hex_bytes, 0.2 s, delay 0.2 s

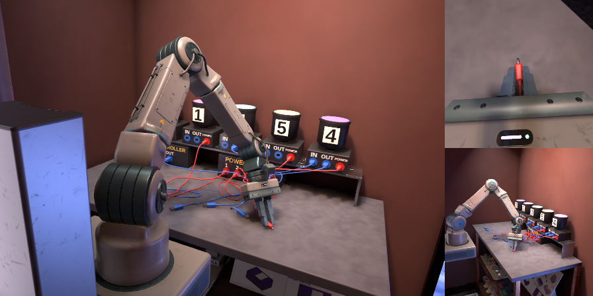R 164 487 831, 25 83 -49, -89 0 -45, 12. Base. Camera 502, 2 30 95, 100 -6 0

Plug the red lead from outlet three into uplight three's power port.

8797CC69B8D18016C3FFF800800800
